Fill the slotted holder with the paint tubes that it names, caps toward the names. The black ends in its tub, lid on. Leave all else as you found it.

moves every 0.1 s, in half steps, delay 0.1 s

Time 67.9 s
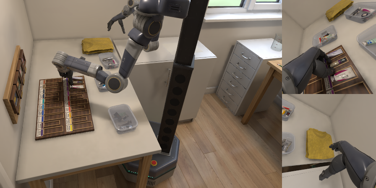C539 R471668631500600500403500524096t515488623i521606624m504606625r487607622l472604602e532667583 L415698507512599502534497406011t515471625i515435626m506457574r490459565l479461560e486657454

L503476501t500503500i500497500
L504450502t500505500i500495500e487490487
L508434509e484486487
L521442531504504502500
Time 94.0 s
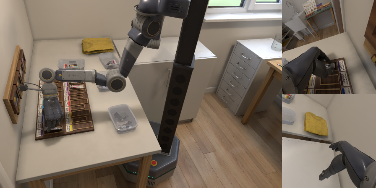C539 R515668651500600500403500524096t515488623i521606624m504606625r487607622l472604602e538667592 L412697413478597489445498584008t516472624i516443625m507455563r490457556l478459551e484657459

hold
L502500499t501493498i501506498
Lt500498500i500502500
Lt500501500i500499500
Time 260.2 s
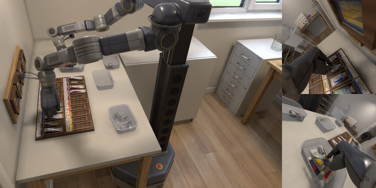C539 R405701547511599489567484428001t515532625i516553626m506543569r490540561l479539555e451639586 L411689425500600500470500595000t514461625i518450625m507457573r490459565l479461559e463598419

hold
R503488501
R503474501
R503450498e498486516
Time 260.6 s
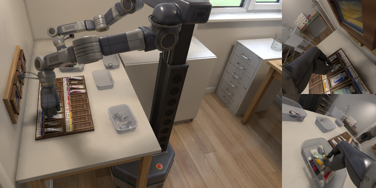C539 R405699547511599489567484428001t514533625i517553626m506543567r490541560l479540554e451639587 L411689425500600500470500595000t514461625i518450625m507457573r490459565l479461559e463598419

R505426497e497480521
R505424487498502501500
R510438469498504501500t503510498i500498498
R520464441497508502500i500498498
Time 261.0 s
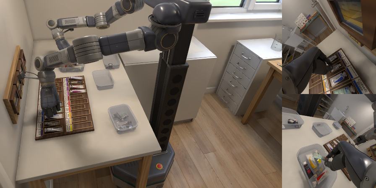C539 R406687546510599488567485427001t514533625i517553626m506543567r490541560l479540554e452636590 L411689425500600500470500595000t514461625i518450625m507457573r490459565l479461559e463598419

R528484409495512503500
R533496391496516505500t501512497i500497498r499501499l500500499e517532479
R534498386494518506500t501511497i501497498m500501499e516532477
R534498383494518506500t501512497i501496498e514532471
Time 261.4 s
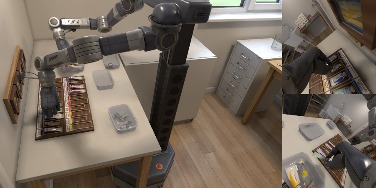C539 R410682528506599486561485422001t516533625i516554626m506543567r490541560l479540554e455641588 L411689425500600500470500595000t514461625i518450625m507457573r490459565l479461559e463598420

R536500382496518508500t501513496i501495497m500501498r500501499l500500499e511530466
R536500382496518508500t501514496i501494497m500500498r500501498l500501498e507526464
R534500383496518508500t501514496i501491496m500500498r500501498
R534500383496518508500t501513496i502488495m500500498r500501498
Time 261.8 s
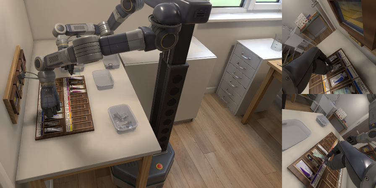C539 R417682502499598482551485415000t516536624i516557626m506545565r490542558l478541553e458648581 L411689425500600500470500595000t514461625i518450625m507457573r490459565l479461559e463598419

R534502383496518508500
R534512383496518508500e492512452
R534524383496518508500r500500499l500500499e490510449
R531536389496516508500t500509497i502490497e492510445
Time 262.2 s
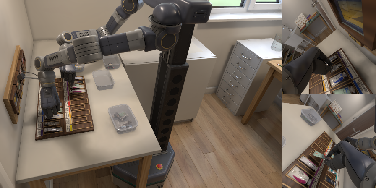C539 R425684473491598480538485409000t516541623i517552624m506545563r490543556l478541552e457652568 L411689424500600500470500595000t514461625i518450625m507457573r490459565l479461559e463598420

R529540401497516507500e495510446
R522532429497512507500t499497501i500503501m500499505r500498504l501499504e496506459
R513520462t499501501i499499501m500499511r500497510l501498509e499502477
R504510488499502503500t499502501l501498508
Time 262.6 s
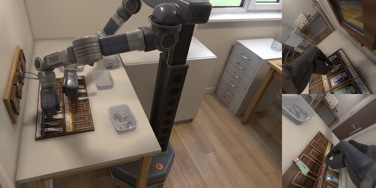C539 R430690455486597480530485406000t516540623i517552625m506544564r490542557l478541552e456653560 L411689424500600500470500595000t514461625i518450625m507457573r490459565l479461559e463598419

Rt500504500
R501500502t500504499i501495499
Rt500506498i501493498m500500498r500501498l500500498
Rm500500497r500500497
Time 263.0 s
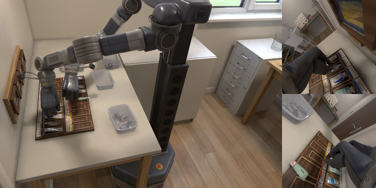C539 R430691453485597480529485406000t515540625i517552626m506544574r490540566l479539559e456654559 L411689424500600500470500595000t514461625i518450625m507457573r490459565l479461559e463598419

Rm500500497r500500497l501500497
Rm500500497r500500497l501501498
Rt501505498i501496498m500500497r500501498 Li500498500
Rl500501499
Rt501505498i501497499
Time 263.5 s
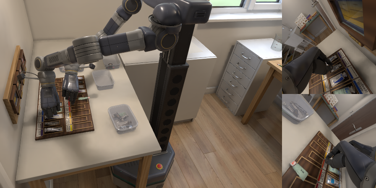C539 R430691453485597480529485406000t515539625i517550625m506544569r490541561l479540556e456654559 L411689424500600500470500595000t514461625i518450625m507457573r490459565l479461559e463598419

R501500502t500504499i500501500m500500502r500500501l500499501
R499500503i500501500m500500503r500500502l500499502
Rm500500503r500499503
Rt500504499i500501500m500500502l500500502
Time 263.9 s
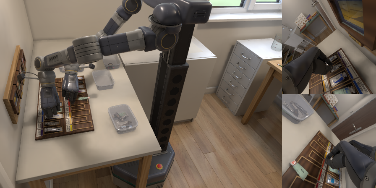C539 R430692454485597480529485406000t515538625i517550625m506544571r490541563l479539557e456654559 L411689424500600500470500595000t514461625i518450625m507457573r490459565l479461559e463598419

Ri500502500m500500502
Rr500500501
hold
Rr500500501
hold
hold
hold
Rt500503499
hold
hold
Rt500504499
hold
hold
hold
Rt500503499
hold
hold
Rt500504499
hold
hold
hold
Rt500503499
Ri500502500
hold
hold
Rt500504499
hold
hold
hold
Rt500503499
hold
hold
hold
Rr500500499
hold
hold
Rm500500499
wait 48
R504488502i500502500 L508486497500494500500
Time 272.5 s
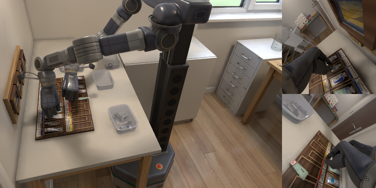C539 R430692454485597480529485406000t515538625i518550625m506544572r490540564l478539559e456654559 L411689424500600500470500595000t514461625i518450625m507457573r490459565l479461559e463598419

R506476506502504499500t500501499i500504501m500500501 L514472493500486500500
R518464519508510494500t500494499i499511501r500500501 L528444481500466500500
R532462534515518487500t500488499i498519502m500500502l501500501 L542424469500448500500
R545482545521524481500i498515500r500500502 L552420460500434500500
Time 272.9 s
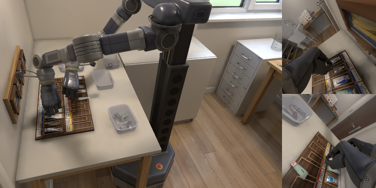C539 R432686457487598484524488404000t515536624i517555626m506543573r490540565l478539559e456653561 L415680421499600500453500588000t514461625i518450625m507457573r490459565l479461559e465592414

R550506548521526478500t500493500r500500501 L557430456502428499500
R537514537518520483500i499502499 L559456455502426499500
R522512521510512491500 L560482457501424497500
Rt500501501 L559496455501424497500
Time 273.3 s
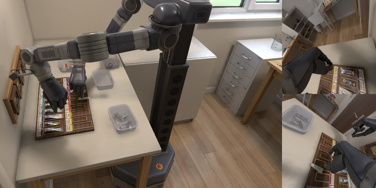C539 R441687466498600499507499400014t515526624i515567626m506544574r490540566l479539559e462657563 L427668412499600500414499552000t514461625i518450625m507457573r490459565l479461559e472589403

R504502502 L557500456500426500500
R501500502500500500500t500501500 L559500458500426500500
L561498459500426500500
R503498501 L560498457500426500500
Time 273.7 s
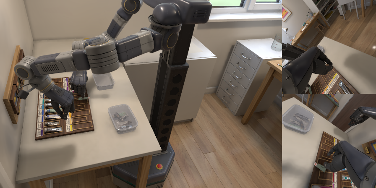C539 R442688467499600500505500400013t515527624i515567626m506544574r490540566l479539559e462657563 L440668402500600500400500497000t514461625i518450625m507457573r490459565l479461559e484591392

L559498458500428500500
L557498459500428500500
Rt500501500 L557498459502426499500
L559500458502426499500
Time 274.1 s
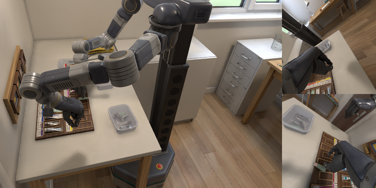C539 R442687466499600500505500400013t515527624i515567626m506544574r490540566l479539559e462657563 L452668393500600500417500445000t514461625i518450625m507457573r490459565l479461559e501593381

L559500458500426500500
L559498458500426500500
L557498459500426500500
L558498461500428500500
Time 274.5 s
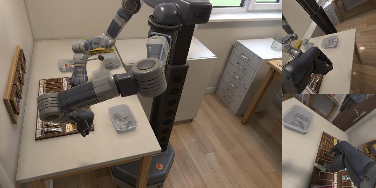C539 R442687466499600500505500400012t515528624i515567626m506544574r490540566l479539559e462657563 L465668383500600500460500408000t514461625i518450625m507457573r490459565l479461559e523594376

L558498461500428500500
L559498458500426500500
L559498458500426500500
L557498459500428500500
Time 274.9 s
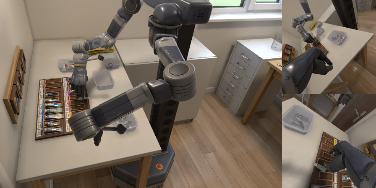C539 R442687466499600500505500400012t515528624i515567626m506544574r490540566l479539559e462657563 L477668373500600500515500401000t514461625i518450625m507457573r490459565l479461559e546594377

L555498460500428500500
L555498463500432500500
L548498468500440500500
L531498479500460500500
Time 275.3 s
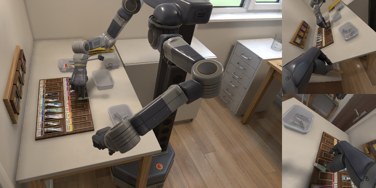C539 R442687466499600500505500400012t515528624i515567626m506544574r490540566l479539559e462657563 L489668364500600501563501423000t514461625i518450625m507457573r490459565l479461559e564593383

L518498490497480499500
L506500498497492499500
hold
L501498502
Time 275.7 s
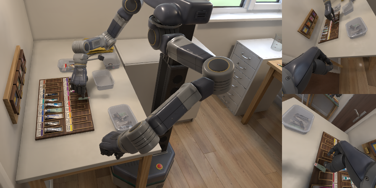C539 R442687466499600500505500400012t515528624i515567626m506544574r490540566l479539559e462657563 L492668362500600500574500433000t514461625i518450625m507457573r490459565l479461559e567593385

hold
hold
hold
L501498504
R501500504 L500498507
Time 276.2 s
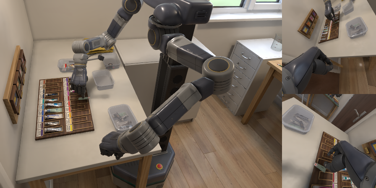C539 R442687466499600500505500400012t515528624i515567626m506544574r490540566l479539559e462657563 L493668362500600500574500433000t514461625i518450625m507457573r490459565l479461559e567593385

hold
hold
R502498503
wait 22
R506504513
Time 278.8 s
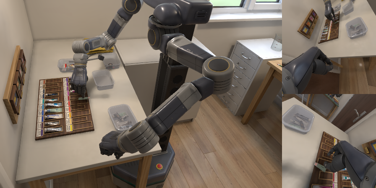C539 R442687467499600500505500400012t515528624i515567626m506544574r490540566l479539559e462657563 L492668362500600500574500433000t514461625i518450625m507457573r490459565l479461559e567593385

R511510524
R514522532
R514534532502500499500e540514519
R509540520e528510513
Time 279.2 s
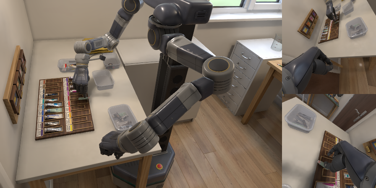C539 R444691471499600500505500400012t515528624i515567626m506544574r490540566l479539559e470660567 L492668362500600500574500433000t514461625i518450625m507457573r490459565l479461559e567593385

R503540508
R501528502
R501514502
hold
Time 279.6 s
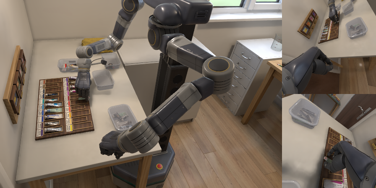C539 R445698473500600500505500400012t515528624i515567626m506544574r490540566l479539559e473661567 L492668362500600500574500433000t514461625i518450625m507457573r490459565l479461559e567593385

R501504504500500500500
Rt500503500i500497500
hold
Rt500503500i500496500
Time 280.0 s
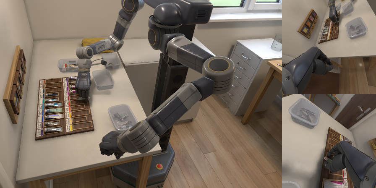C539 R445698473500600499505499400010t515530624i515566626m506544574r490540566l479539559e473661567 L493668362500600500574500433000t514461625i518450625m507457573r490459565l479461559e567593385

Rt500503500i501496500
Rt500503500i501495500
Rt500503501i501495500
Rt499503500i500494499
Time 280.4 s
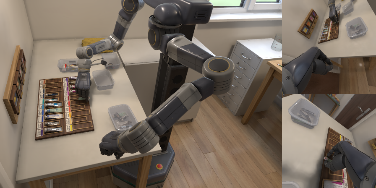C539 R445698472500600499505499400006t515533624i516565626m506544574r490540566l479539559e473661567 L492668362500600500574500433000t514461625i518450625m507457573r490459565l479461559e567593385

Rt500504500i501492499
Rt500505500
hold
Rt500501499
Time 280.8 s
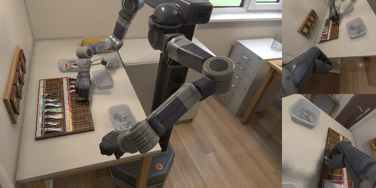C539 R445698472500600499505499400001t515537625i516562627m506544574r490540566l479539559e473661567 L492668362500600500574500433000t514461625i518450625m507457573r490459565l479461559e567593385

Rt500505497i501491497m500500498r500500498l500500499
Rt501509497i502488496m500500497r500500497l500500497
Rm500500497r500500497
Ri501490497m500500497r500500497l501500497
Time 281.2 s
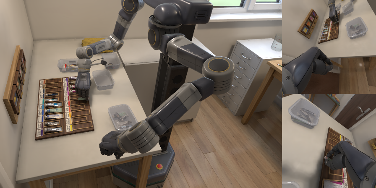C539 R445698473500600499505499400000t515537624i516560626m506544572r490540564l479539558e473661567 L492668362500600500574500433000t514461625i518450625m507457573r490459565l479461559e567593385

Rt501509497m500500497r500500497
Ri501489497m500500497r500500497l500500498
Rm500500497r500500497l500500498
hold
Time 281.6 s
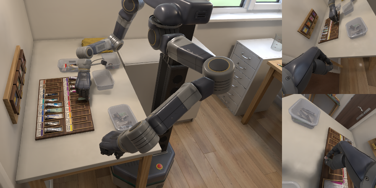C539 R445698473500600500505500400000t515537624i516559626m507544569r490540560l479540555e473661567 L493668362500600500574500433000t514461625i518450625m507457573r490459565l479461559e567593385

R501494504m500500497r500501497l500501498
R501480504
R499452503t502509497m500500497l500501498
R498426501500502500500
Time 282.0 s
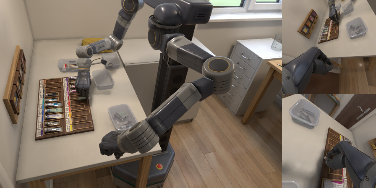C539 R445697473500600500505500400000t515537624i516559626m507544566r491540558l479540553e472661567 L492668362500600500574500433000t514461625i518450625m507457573r490459565l479461559e567593385

R493430497500512500500i502491497m500501498r499501499l500501499
R484450491499524498500
R470474484499544498500
R458490478501560497500t501510497r500502499
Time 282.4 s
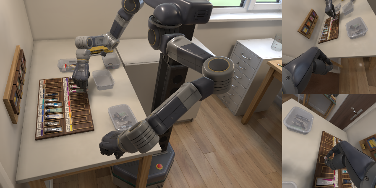C539 R443683472500600500496500400000t515536624i517559626m507545563r490541557l478541551e466659566 L492668362500600500574500433000t514461625i518450625m507457573r490459565l479461559e567593385

R457498476498568497500
R460500476498572497500e498504468
R465500477499574498500e490500463
R468498478497574499500e487498456
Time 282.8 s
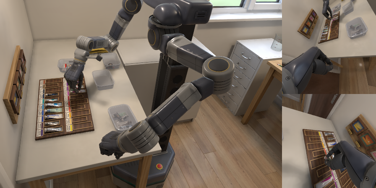C539 R432682466503600499443501418000t515537624i517559626m507545563r490543556l478542551e465659557 L492668362500600500574500433000t514461625i518450625m507457573r490459565l479461559e567593385

R472500480497574499500e486496451
R476500482497574499500e481490447
R482500483496574501500e481486443
R487498485496572501500
